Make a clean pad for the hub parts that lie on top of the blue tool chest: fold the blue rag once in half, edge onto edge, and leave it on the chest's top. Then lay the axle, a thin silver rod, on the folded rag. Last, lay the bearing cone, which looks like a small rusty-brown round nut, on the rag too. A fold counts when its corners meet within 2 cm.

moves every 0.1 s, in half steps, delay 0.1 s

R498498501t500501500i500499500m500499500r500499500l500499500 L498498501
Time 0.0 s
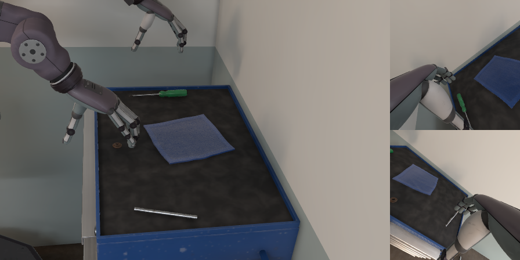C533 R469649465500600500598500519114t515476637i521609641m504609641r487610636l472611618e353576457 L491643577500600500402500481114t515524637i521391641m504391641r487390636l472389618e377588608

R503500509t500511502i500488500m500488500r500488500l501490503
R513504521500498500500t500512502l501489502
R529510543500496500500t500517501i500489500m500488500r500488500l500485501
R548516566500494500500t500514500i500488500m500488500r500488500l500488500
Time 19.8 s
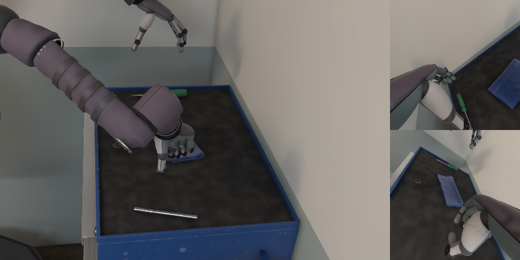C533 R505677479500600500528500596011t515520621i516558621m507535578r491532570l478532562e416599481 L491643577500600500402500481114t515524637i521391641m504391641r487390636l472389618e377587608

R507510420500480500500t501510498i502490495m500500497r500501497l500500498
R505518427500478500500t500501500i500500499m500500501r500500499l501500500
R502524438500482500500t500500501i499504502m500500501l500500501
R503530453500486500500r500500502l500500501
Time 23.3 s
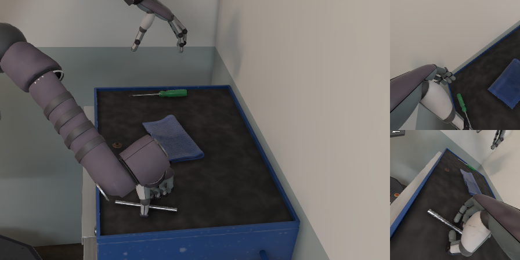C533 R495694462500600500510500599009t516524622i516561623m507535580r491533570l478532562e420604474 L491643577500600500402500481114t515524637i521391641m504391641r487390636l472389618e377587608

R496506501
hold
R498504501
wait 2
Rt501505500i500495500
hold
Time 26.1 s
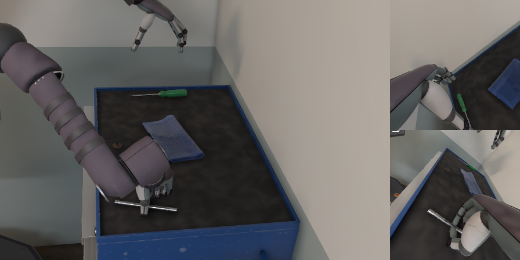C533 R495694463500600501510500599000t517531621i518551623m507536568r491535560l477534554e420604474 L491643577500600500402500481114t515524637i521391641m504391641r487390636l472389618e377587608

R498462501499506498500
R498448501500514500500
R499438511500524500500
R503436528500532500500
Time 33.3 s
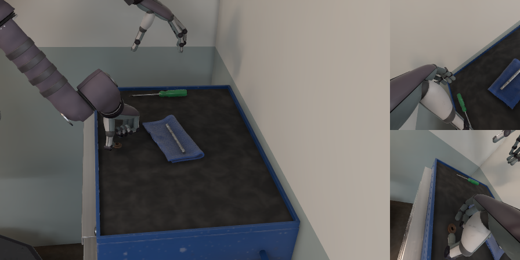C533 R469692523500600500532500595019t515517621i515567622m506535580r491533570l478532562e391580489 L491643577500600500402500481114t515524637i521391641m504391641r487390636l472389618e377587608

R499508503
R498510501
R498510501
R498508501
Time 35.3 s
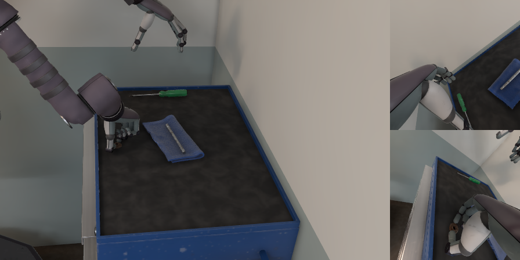C533 R469694523500600500532500595009t516523622i517558624m506535579r491533570l478532562e392581489 L491643577500600500402500481114t515524637i521391641m504391641r487390636l472389618e377587608

Rt500503499i500496497m500500496r500500496l500500497
R497500499t501504499i501495498
Rm500500496r500500496l500501497
R498502501t500503499m500500496r500501496l500501497
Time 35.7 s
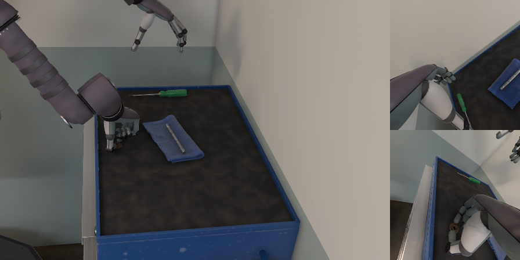C533 R469694523500600500532500595008t516523622i516558623m506535576r491533567l478532560e392581489 L491643577500600500402500481114t515524637i521391641m504391641r487390636l472389618e377587608

Rm500500496l500501497
Rm500500496r500501497l500501497
Rm500501497r500501497l500501497
hold
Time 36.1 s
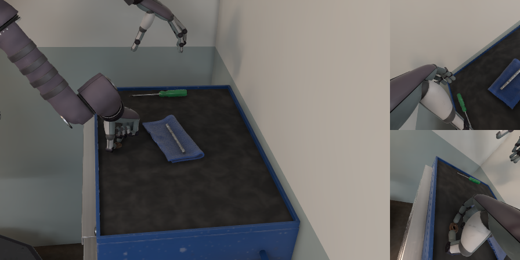C533 R469694523500600500532500595008t516523622i517558623m506535572r491534563l478533557e392581489 L491642577500600500402500481114t515524637i521391641m504391641r487390636l472389618e377587608

Rm500502498r500501498l500501498
hold
R498500501
R498492501
R497484499
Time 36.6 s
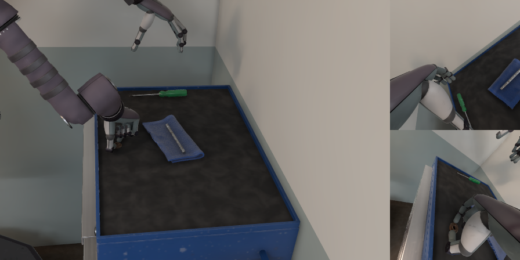C533 R469694523500600500532500595009t516523622i517558623m506537568r491535560l478534553e392581489 L491643577500600500402500481114t515524637i521391641m504391641r487390636l472389618e377587608

R497474499
R497466499502502499500
R498452501502504499500
R502440506500506500500
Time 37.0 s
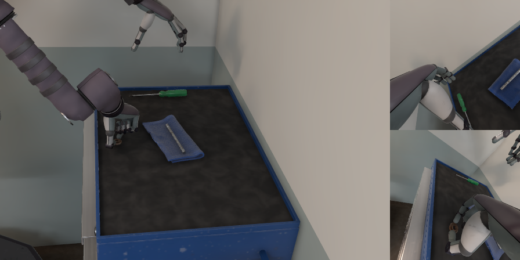C533 R469690523500600500533500594009t516523622i517558623m506537568r491535560l478534553e390580488 L491642577500600500402500481114t515524637i521391641m504391641r487390636l472389618e377587608

R520438521500510500500
R541446541500512500500
R565466562500514500500
R583484577500514500500
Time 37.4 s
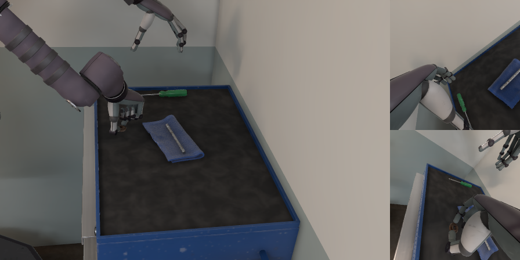C533 R473681527500600500538500593009t516523622i517558623m506537568r491535560l478534553e387579488 L491642577500600500402500481114t515524637i521391641m504391641r487390636l472389618e377587608

R595494586500514500500
R595500588500514500500
R581512578500512500500
R563528561501510497500
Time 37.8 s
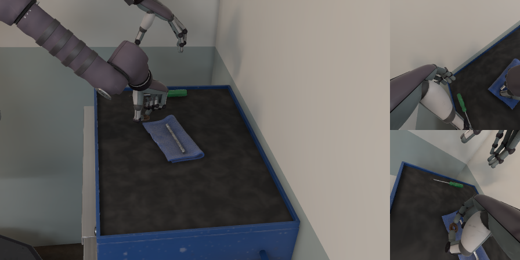C533 R489680541499600500545501589009t516523622i517558623m506537568r491535560l478534553e396584502 L491643577500600500402500481114t515524637i521391641m504391641r487390636l472389618e377587608

R537544536501506497500
R518552517
R504548505
R498538501
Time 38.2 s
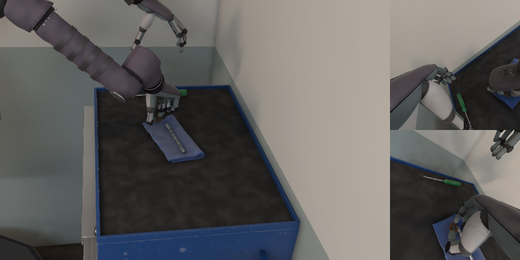C533 R495687547499600500548500588009t516523622i517558623m506537568r491535560l478534553e402591509 L491643577500600500402500481114t515524637i521391641m504391641r487390636l472389618e377587608

R497524499
hold
hold
hold
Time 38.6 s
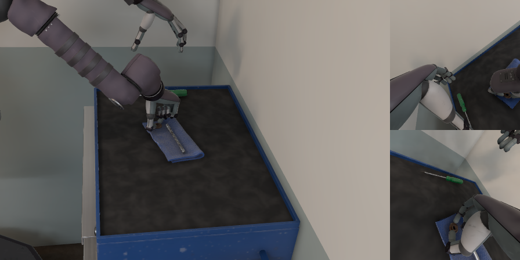C533 R495691547500600500548500588009t516523622i517558623m506537568r491535560l478534553e404592510 L491643577500600500402500481114t515524637i521391641m504391641r487390636l472389618e377587608

hold
Ri500496499
Rt500501500i500499500
Rt500499500i500501500
Rt500496500i500503499
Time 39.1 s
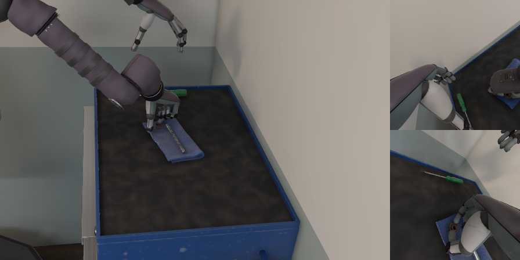C533 R495691547500600500548500588009t516524622i516558624m506537568r491535560l478534553e404592510 L491643577500600500402500481114t515524637i521391641m504391641r487390636l472389618e377587608

Rt500494500i500506500
Rt499494500i499509500m500499505r500498505l500498504
Ri499506500m500498508r500498507l500498506
Ri499503499m500498509r500499507l500498506
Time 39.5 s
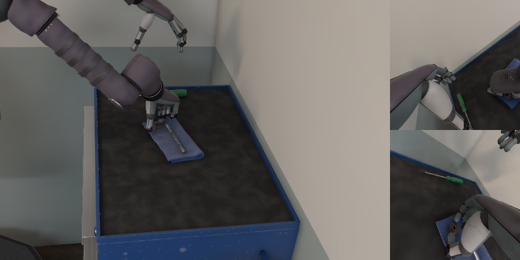C533 R495691547500600500548500588018t516518622i516564624m506537569r491534561l478534554e404592510 L491643577500600500402500481114t515524637i521391641m504391641r487390636l472389618e377587608

Rm500499506r500499505l500499505
Rt500500499m500500504r500499503
Rr500499502l500500502
Rl500500501
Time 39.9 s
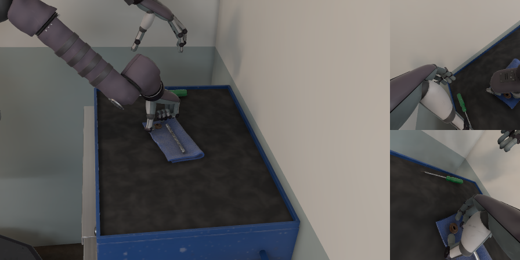C533 R495691547500600500548500588020t515516622i515567623m506535579r491532569l478532562e404592510 L491643577500600500402500481114t515524637i521391641m504391641r487390636l472389618e377587608

Rr500500501
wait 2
R497480499
R497460499
R494432500
R487412498
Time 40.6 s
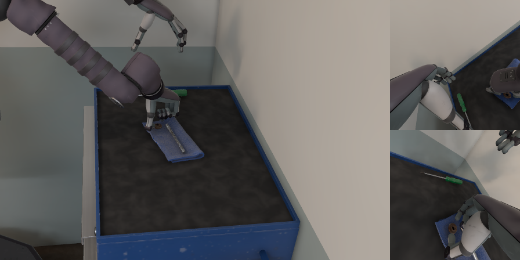C533 R495689547500600500548500588020t515516621i515567623m506535579r491532570l478532562e403592510 L491643577500600500402500481114t515524637i521391641m504391641r487390636l472389618e377587608

R472398497
R452396495
R430400494
R419408491
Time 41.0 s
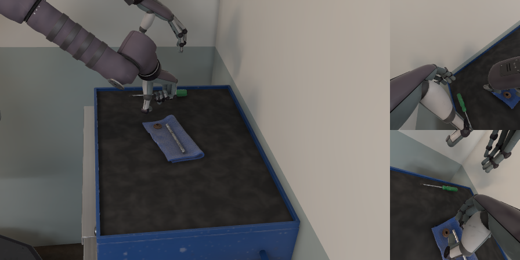C533 R492674547500600500548500588020t515516621i515567623m506535579r491532570l478532562e396586507 L491643577500600500402500481114t515524637i521391641m504391641r487390636l472389618e377587608

R425424491
R441444493
R463468496
R480484498
